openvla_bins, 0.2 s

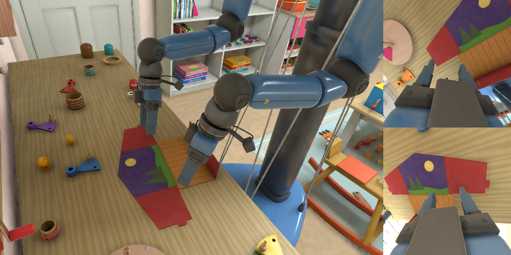R -135 -3 802, -10 94 33, -42 -34 84, 60. L -7 106 618, -39 79 47, 30 -38 88, 60. Camera 560, 7 -79 -61

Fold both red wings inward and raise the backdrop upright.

104 117 138 135 122 138 162 108 149 111 146 97 108 164
